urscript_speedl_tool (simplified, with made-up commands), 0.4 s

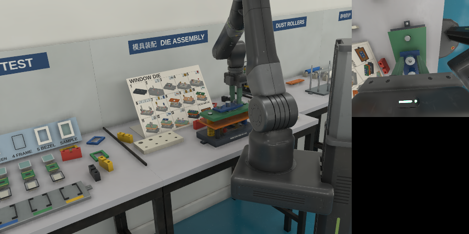R 241 441 1336, 0 100 0, 50 0 -87, 34. Base. Camera 600, -2 35 94, 100 7 0

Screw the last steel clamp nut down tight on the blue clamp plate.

speedl(in_tool([0.000, 0.000, 0.000, 0.00, 0.00, -1.97]), a=5)
rq_move(176)
set_base([0.000, 0.000, 0.000])
